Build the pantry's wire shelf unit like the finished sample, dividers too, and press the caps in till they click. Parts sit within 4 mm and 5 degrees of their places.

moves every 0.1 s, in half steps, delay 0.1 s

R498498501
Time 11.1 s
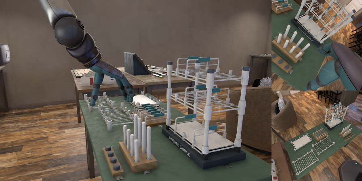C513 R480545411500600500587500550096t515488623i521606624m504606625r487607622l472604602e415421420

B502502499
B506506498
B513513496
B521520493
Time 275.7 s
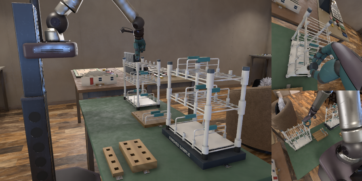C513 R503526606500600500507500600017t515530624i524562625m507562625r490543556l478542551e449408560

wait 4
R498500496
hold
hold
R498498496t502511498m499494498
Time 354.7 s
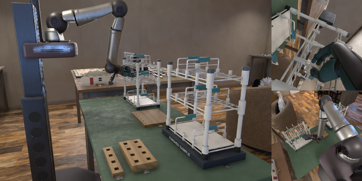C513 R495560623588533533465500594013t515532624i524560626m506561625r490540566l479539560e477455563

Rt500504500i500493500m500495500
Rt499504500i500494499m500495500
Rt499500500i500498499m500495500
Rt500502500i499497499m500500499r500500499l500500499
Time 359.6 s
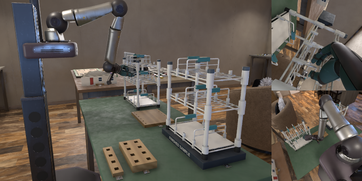C513 R492559621588533533465500594020t514526624i524560626m507561625r490540564l478539557e477454562

R477490489m500501500
Ri500501500m500501500
R494498497
hold
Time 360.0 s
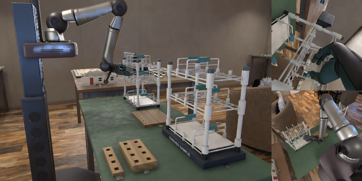C513 R488557620588533533465500594021t514526624i524561626m507563625r490540564l478539557e477453562

Ri500501500
R500500500t501502500i500504500m500503501r500500502l501500502
R510504503
R521506508t501502500m500502500
R529510511
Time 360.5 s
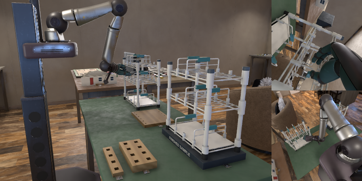C513 R488557620588533533465500594023t515527624i524564626m507565626r491540566l479539559e477454562

R533510512
R531510511
R527508509
hold
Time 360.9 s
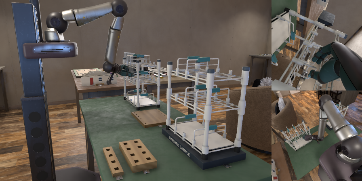C513 R493559622588533533465500594022t515528624i524565626m507566625r491540566l479539559e477454563

R508502501
hold
hold
hold
Rt500505500i499493499m500495500
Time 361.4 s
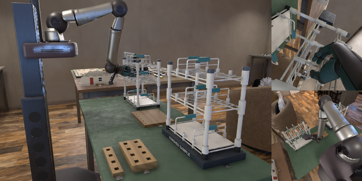C513 R495560623588533533465500594022t515528624i524565626m507566625r491540566l479539559e477455563

hold
Rt500505500i500494500m500495500
Rt500504500i500496500m500495500
Rt500504500i500496500m500495500
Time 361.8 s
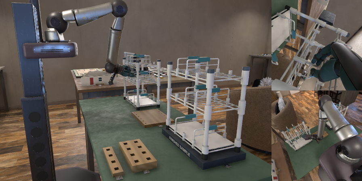C513 R495560623588533533465500594011t515533624i524558625m507560625r491540566l479539559e477455563

Rt500504500i500495500m500495500
Rt500505500i500495500m500495500
Rt500503500i500500499m500495500
Rt500502499i500499499m500500499r500500499
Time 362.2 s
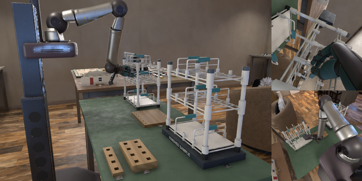C513 R495560623588533533465500594003t515537625i524554626m507554626r491540566l479539559e477455563

Rl500500499
hold
Rr500500499
hold
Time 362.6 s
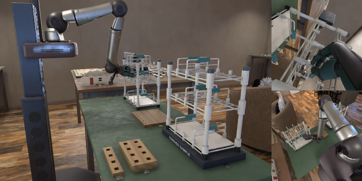C513 R495560623588533533465500594003t515537624i524554625m507555625r491540565l479539559e477455563

hold
hold
hold
Rl500500499
hold
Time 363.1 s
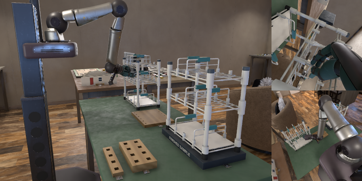C513 R495560623588533533465500594003t515537624i524554625m507555625r491540565l479539558e477455563

hold
hold
Rl500500499
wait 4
Rt501499500i500501500m500501500
hold
hold
Ri500501500
Rm500501500
hold
Rt499499500i500501500
Rm500501500
hold
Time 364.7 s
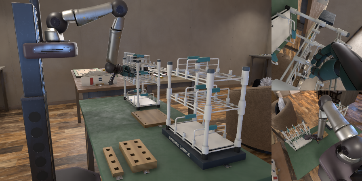C513 R495560623588533533465500594006t516536624i524556625m507557625r491540565l479539557e477455563

Rt500499500i500501500
Rm500501500
Rt500499500
Rt500499500i500501500
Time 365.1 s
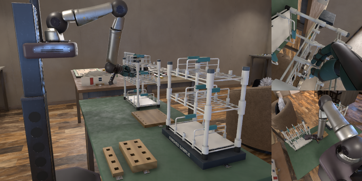C513 R495560623588533533465500594008t515534624i524557625m507558625r491540565l479539557e477455563

Rt500499500m500501500
Rt500499500
Rt500499500i500501500
Rt500499500m500501500
Rt500499500
Rt500499500i500501500
Rt500498500m500501500
hold
R494498497i500501500
R492496495t500498500m500501500
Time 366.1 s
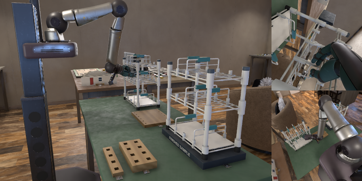C513 R495560623588533533465500594014t515531624i524559625m507561625r491540565l479539557e477455563

R488496495
R483492492i500501500
R477490489t499498500m500501500
R469488487e501494488
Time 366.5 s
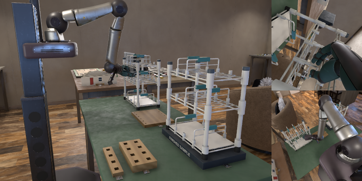C513 R494559622588533533465500594017t515529624i524560625m507561625r491540565l479539557e477455563

R464486484i500501500m500501500
R465486486m500501500
Ri500501500
Ri500501500
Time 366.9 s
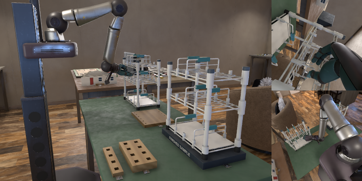C513 R489558620588533533465500594020t514528624i524561625m507563625r491540565l479539557e477454562

Ri500501500
Ri500501500
hold
R500500498t501501500i499503500m499502500r499500501l500500502
R510504503
R521508508i500502500r500500501
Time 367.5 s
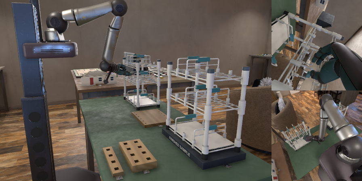C513 R488557620588533533465500594021t514528624i524563625m507563625r490540565l479539557e477454561

R529510511l500500501
R533512514
R531510511
R527508509
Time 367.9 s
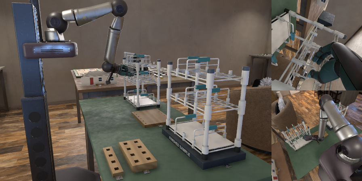C513 R492559622588533533465500594022t515528624i524565625m506565625r490540566l478539559e477454562

hold
R508502501
hold
hold
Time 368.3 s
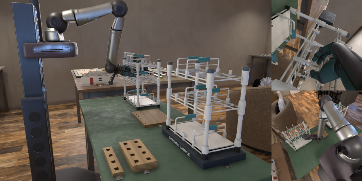C513 R495560623588533533465500594022t515529624i524565625m506565625r490540566l478539559e477455563

hold
Rt500505500i500496500m500496500
hold
Rt500505500i500496500m500496500
Rt500505500i500496500m500496500
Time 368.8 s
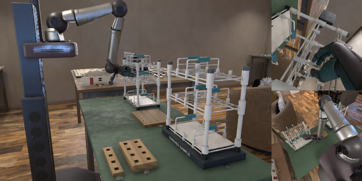C513 R495560623588533533465500594014t515533624i524562625m506561625r490540566l478539559e477455563

Rt500504500i500496500m500496500
Rt500505500i500495500m500496500
Rt500505500i500495500m500496500
Rt500505500i500495500m500496500
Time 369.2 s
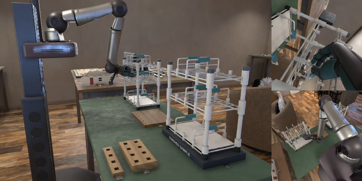C513 R495560623588533533465500594004t515538625i524557625m506557625r490540566l478539559e477455563

Rt500501500i500498500m501500500
Rt500502499i499500500
Rm500500499r500500499l501500499
Rt501502499
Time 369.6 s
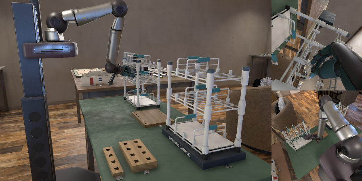C513 R495560623588533533465500594003t515538625i524556626m507557626r490540566l478539559e477455563

Ri500499499
hold
hold
hold
Rr500500499l500500499
hold
hold
hold
Rl500500499
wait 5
R500498496
hold
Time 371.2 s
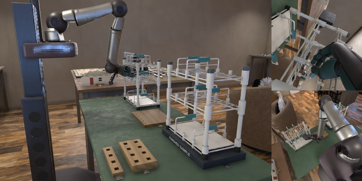C513 R495560623588533533465500594003t515538625i524556625m506557625r490540564l479539557e477455563

hold
hold
hold
R498500498t501499500i500501500m500501500
hold
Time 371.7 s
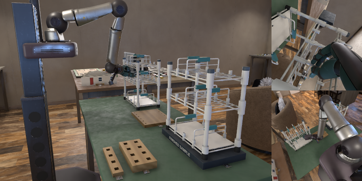C513 R495560623588533533465500594005t516538625i524557625m506557625r490540564l479539557e477455563

hold
Ri500501500
R498498498m500501500
hold
Ri500501500
Rm500501500
hold
Ri500501500
Rm500501500
hold
Ri500501500
Rm500501500
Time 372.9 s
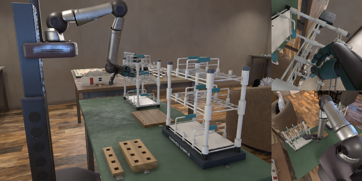C513 R495560623588533533465500594008t516537625i524560625m506560625r490540564l479539557e477455562

hold
Ri500501500
R500498496m500501500
hold
Ri500501500
R498498496m500501500
R496498496
